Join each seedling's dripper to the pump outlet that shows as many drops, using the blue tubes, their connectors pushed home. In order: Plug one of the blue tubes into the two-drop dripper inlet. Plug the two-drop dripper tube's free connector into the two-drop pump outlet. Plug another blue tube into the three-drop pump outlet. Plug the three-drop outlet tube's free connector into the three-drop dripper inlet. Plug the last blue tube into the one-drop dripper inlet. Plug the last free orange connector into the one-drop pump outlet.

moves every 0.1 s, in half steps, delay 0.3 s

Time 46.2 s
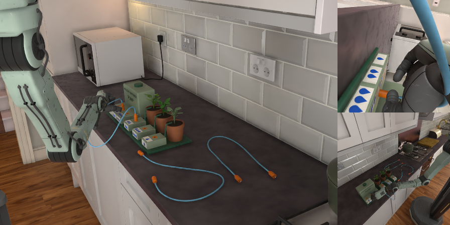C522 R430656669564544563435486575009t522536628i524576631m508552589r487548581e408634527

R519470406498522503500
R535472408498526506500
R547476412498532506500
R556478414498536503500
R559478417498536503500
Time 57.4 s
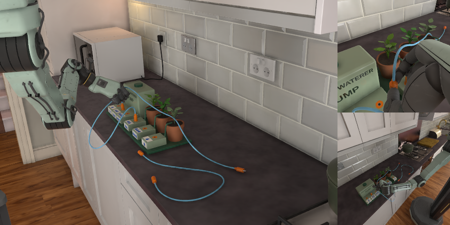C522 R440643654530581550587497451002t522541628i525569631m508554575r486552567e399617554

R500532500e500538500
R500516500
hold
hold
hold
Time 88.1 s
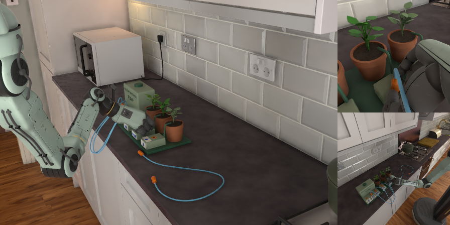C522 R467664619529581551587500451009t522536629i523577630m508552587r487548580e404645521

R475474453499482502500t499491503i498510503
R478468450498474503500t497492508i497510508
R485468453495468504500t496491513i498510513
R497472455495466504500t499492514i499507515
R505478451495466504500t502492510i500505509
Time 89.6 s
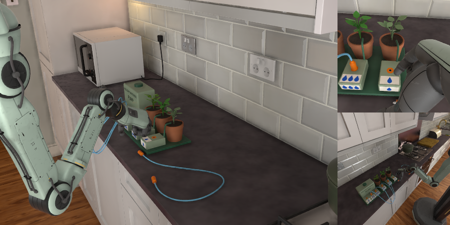C522 R460651583484586548598506521052t520507649i520605650m508552590r487548580e404655489

R521530456498476503500
R515534467499484502500
R508526483
R502516497
hold
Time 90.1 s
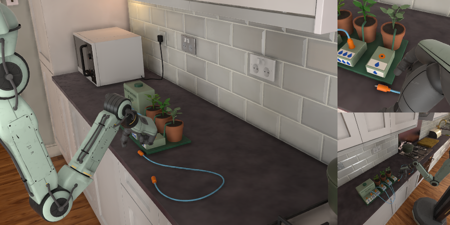C522 R463656569468587537587511548052t520508649i520605650m508552590r487548580e405656484

hold
hold
R500506500
R500516503500498500500
R500528503
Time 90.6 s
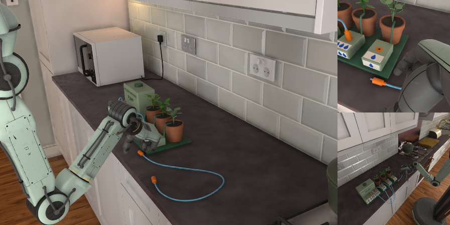C522 R464660567467587536586512550052t520508649i520605650m508552590r487548580e404656482

R502534501
R502528501
R498520499
R486510492
R475504486
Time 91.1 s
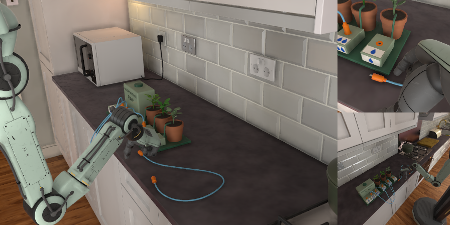C522 R464666567467587535585512551052t520508649i520605650m508552590r487548580e402656480

R471498483
R469498481
R469500481
R472502484
R482500491
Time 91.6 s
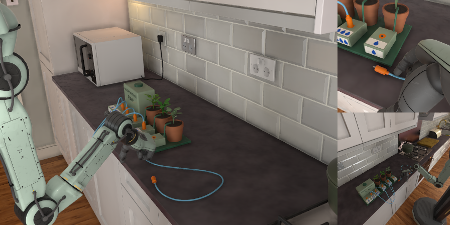C522 R459667564467588535585512551052t520508649i520605650m508552590r487548580e397657476

R496498499
R509494504
R514490508
R511492506
R503496502
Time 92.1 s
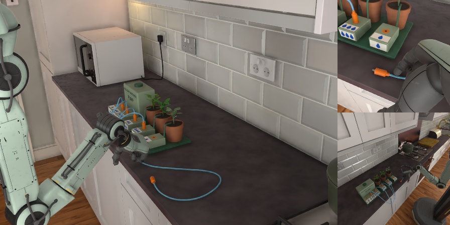C522 R454667562467588535585512551052t520508649i520605650m508552590r487548580e393657472

hold
R500500500
R500500503t500501500
R501500521501498498500t500503499i500497500
R502500540504496495500t500507493i500493494
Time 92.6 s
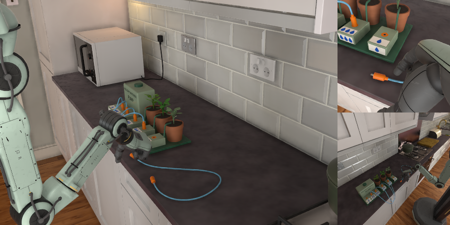C522 R456666563467587535585512551052t520508649i520605650m508552590r487548580e395657474

R502502547503496492500t501511485i500491488
R501504541503496492500t502511482i501491484
R501510531505496494500t502508487i502492486
R501514518506496492500t501507494i502491492
R500520507506496492500t500508498i501491497
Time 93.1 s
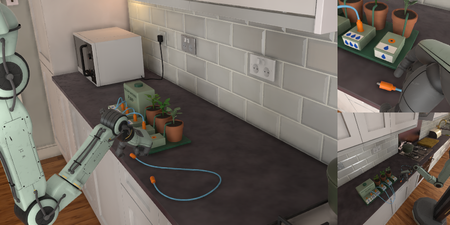C522 R457666571469588536584508553035t520519638i520595641m508552590r487548580e397657477

R499524502505496494500t500509500i501490500
R500526500t500506500i500495500
R500526500t501504500i501495500
R500520500t500499499i500498499
R500514500t501503498i502491497m500500498r500500498
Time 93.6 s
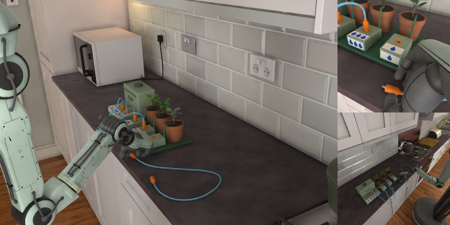C522 R457671575473588538582500557015t522532629i523580631m508552590r487548580e396657475

Rt500499500i500498500m500501500r500501500
Rt500502501m500500501r500500501
Rt500503500i500497500m500501500r500499500
Rt500510497i502490496m500500496r500500496
Rt500507498i501493497
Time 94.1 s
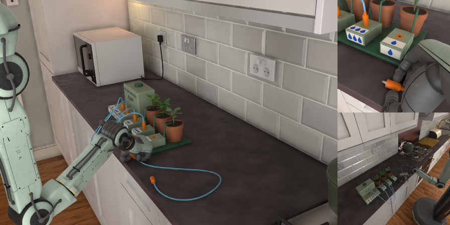C522 R457675575473588539582500557010t523535628i524574630m508552589r487549579e394657474

Rt501511496i502490496m500500496r500500496
Rt501515493i502486493m500500496r500500497
Rt501514494i502487494m500500496r500500497
Rt501511496i502490496m500500496r500501497
Rt500506498i501493498m500500496r500501497
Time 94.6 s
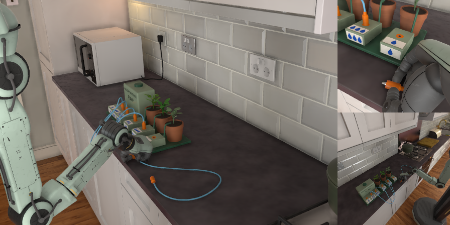C522 R457675575473588539582500557001t523541627i525569628m508553584r487548574e394657474

Rt500509496i501491496m500500496r500501497
Rt501511495i502489494m500500497r500501497
R500498500t501514493i503486492m500501497r500501497
R500490500t501516492i503485491r500501498
R502476501498494493500t502515493i503486492r500502499
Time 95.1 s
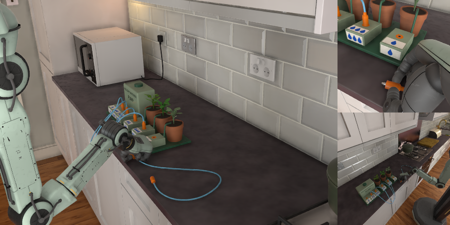C522 R457675575473588539582500557001t523541627i525569629m508553578r487550570e394657474

R500462503493484487500t501511495i500489495m500501499r500502498
R502458504489478482500t501507497i497493497
R504464505487478480500t502508496i497493496
R505470506487476477500t502507496i501493496r500500501
R504474508487476475500
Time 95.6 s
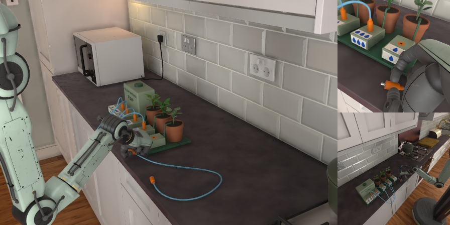C522 R457669575477591534578497563001t522541628i527568630m508554575r486552566e396657476

R506476509488476473500m500500501r500499501
R507476510489478474500i501494497
R507476513491478473500
R509478514491478473500t501510496i501492496
R508478516493478472500
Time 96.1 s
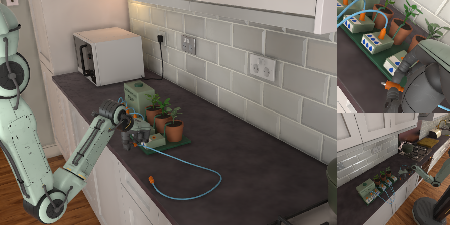C522 R459662576493598519560489579002t523540628i525568629m508555575r486552567e402656483

R505480516493478472500
R505480516495478471500t502511496i502491496
R507478518495478471500t502509496
R505478516495478471500t502510496
R505478516495478471500t501509496
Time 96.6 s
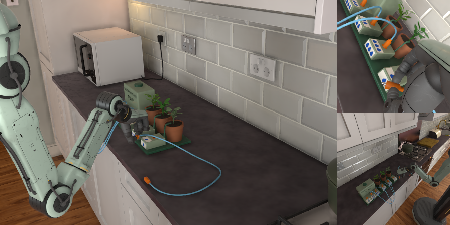C522 R462656580517598512538482591001t523541628i525568630m508555576r486552567e405655488

R502478517495478471500t501510495
R502476517496480472500t502509496
R503476515496480472500
R505478516495478471500
R509486517495478471500t501511495
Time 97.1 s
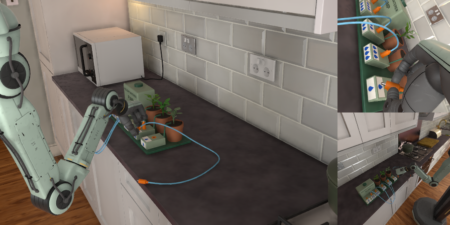C522 R465649585541590513513480597001t523541628i525568630m508555576r486552567e405655490

R512498517496478472500
R513508515497478470500t501513494i501489494
R516516512497478470500t502515493i502487493
R514520508499478472500t503516492i503485492
R515520507502478471500t503518490i503483490
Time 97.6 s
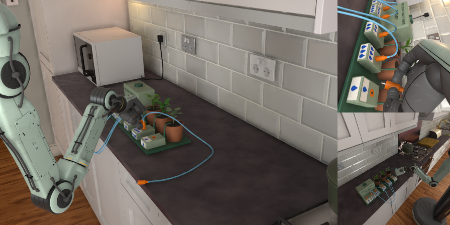C522 R468645590561577520487485598001t523541628i525568630m508555576r486552567e405655491

R517518508505478471500t503520489i504481488
R520520510505478471500t503518491i504483490
R525518514504480475500t503520489i504482488
R529516517503482480500t502516492i503485491m500500499
R527512513504488485500t501512494i502489494m500500498r500501499
